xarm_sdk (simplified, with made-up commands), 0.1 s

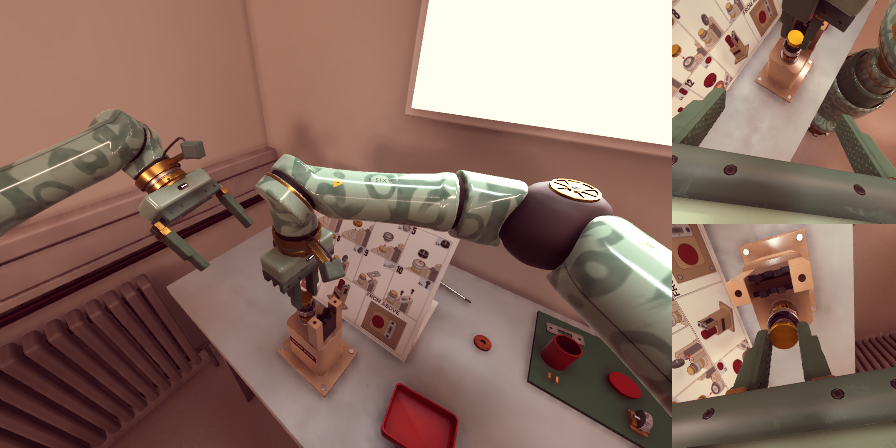R 453 68 178, 0 0 -100, -79 61 0, 27. L 505 209 261, -19 -62 -76, -96 29 0, 110. Base. Camera 172 3 543, 81 3 -59, 3 -100 0
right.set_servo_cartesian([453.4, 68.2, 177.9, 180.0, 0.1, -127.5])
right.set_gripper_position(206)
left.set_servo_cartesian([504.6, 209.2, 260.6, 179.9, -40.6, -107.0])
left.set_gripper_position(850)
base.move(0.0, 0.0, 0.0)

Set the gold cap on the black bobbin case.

right.set_servo_cartesian([454.0, 68.4, 174.4, 180.0, 0.1, -127.6])
right.set_gripper_position(0)
left.set_servo_cartesian([504.6, 209.0, 260.6, 179.9, -40.6, -107.0])
